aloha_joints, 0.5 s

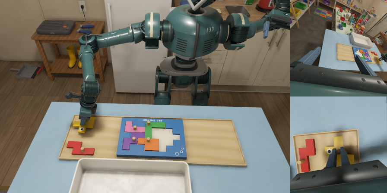R joints 62 77 -70 93 -116 85 101, 435 -533 47, 6 -33 -94, -99 -13 -2, 13. L joints 104 130 -40 144 -51 70 22, 237 330 385, 84 -23 -50, -17 -97 17, 110. Torso joints 402. Base. Camera 1092 -220 847, -72 -2 -69, -3 100 0
[1.810, 2.271, -0.696, 2.507, -0.888, 1.226, 0.387, 1.00, 1.090, 1.345, -1.230, 1.631, -2.021, 1.485, 1.756, 0.12, 0.402, 0.000, 0.000, 0.000]

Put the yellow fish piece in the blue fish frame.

[1.809, 2.270, -0.696, 2.507, -0.888, 1.225, 0.388, 1.00, 1.176, 1.300, -1.164, 1.808, -2.008, 1.616, 1.613, 0.00, 0.402, 0.000, 0.000, 0.000]
